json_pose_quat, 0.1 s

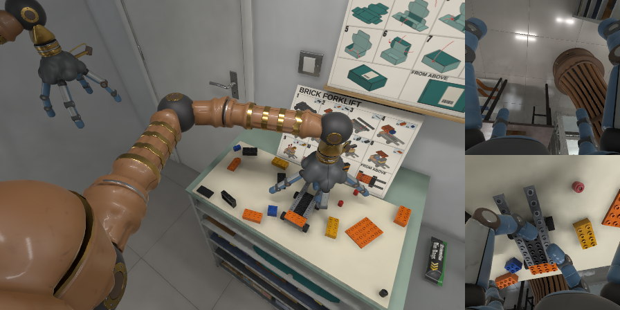R 294 -789 75, -1 -1 -100, -92 39 0, 27, tips 0 -23 163, 146 0 157, 0 23 163, -146 0 158. L 745 -119 335, 0 0 -100, 0 -100 0, 195, tips 0 110 179, 110 0 179, 0 -110 179, -110 0 179. Base. Camera -73 -448 748, 69 -14 -71, -29 -95 -9
{"right": {"position": [0.294, -0.789, 0.075], "rotation": [0.006, 0.553, -0.833, 0.001], "gripper": 0.027, "thumb": [0.000, -0.023, 0.163], "index": [0.146, 0.000, 0.157], "middle": [0.000, 0.023, 0.163], "ring": [-0.146, 0.000, 0.158]}, "left": {"position": [0.745, -0.119, 0.335], "rotation": [0.001, -1.000, 0.000, 0.001], "gripper": 0.195, "thumb": [0.000, 0.110, 0.179], "index": [0.110, 0.000, 0.179], "middle": [0.000, -0.110, 0.179], "ring": [-0.110, 0.000, 0.179]}, "base": [0.000, 0.000, 0.000]}

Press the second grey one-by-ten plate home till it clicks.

{"right": {"position": [0.283, -0.774, 0.075], "rotation": [0.003, 0.442, -0.897, -0.001], "thumb": [0.000, -0.024, 0.163], "index": [0.145, 0.000, 0.158], "middle": [0.000, 0.024, 0.163], "ring": [-0.145, 0.000, 0.158]}, "left": {"position": [0.745, -0.120, 0.335]}}
